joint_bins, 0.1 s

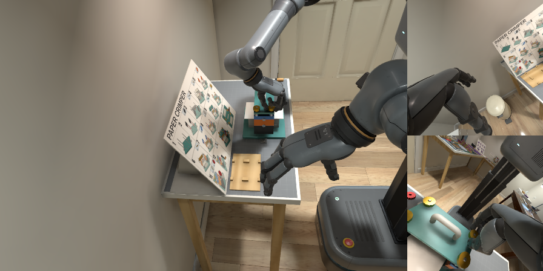R joints 79 31 -83 76 119 -95 -120, 497 -44 942, 0 0 -100, -100 2 0, 17, tips 16 30 123, 25 64 124, 6 63 125, -13 40 64. L joints -25 87 38 105 -92 67 -172, 479 427 1158, 0 0 -100, -100 -1 0, 96, tips 17 13 122, 29 -106 123, 6 -107 125, -18 -107 121. Torso joints 728. Base. Camera 564 774 1609, 17 -70 -69, -99 -10 -14

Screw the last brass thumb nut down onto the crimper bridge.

125 137 131 136 130 141 149 6 128 128 128 128 128 128 128 128 128 128 128 127 128 128 128 128 128 128 128 255 128 128 128 128 128 128 128 128 128 128 128 128 128 128 128 128
